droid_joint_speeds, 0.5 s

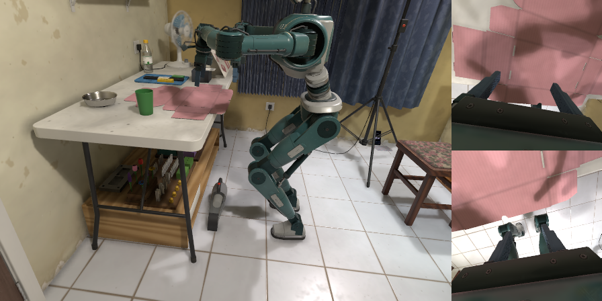R joints 90 31 -91 126 89 -89 97, 322 -71 841, 0 0 -100, -4 -100 0, 60. L joints 90 37 -86 105 86 -83 68, 473 104 867, 15 -13 -98, -1 -99 13, 104. Torso joints 278. Base. Camera 202 1324 1153, 10 -88 -47, -99 -13 4

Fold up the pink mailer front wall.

[-0.19, 0.00, -0.22, 0.02, -0.32, 0.17, 0.08, 0.46, -0.14, -0.51, -0.23, -0.60, -0.21, 0.06, -0.03, 0.05, 0.002, 0.000, 0.000, 0.000]
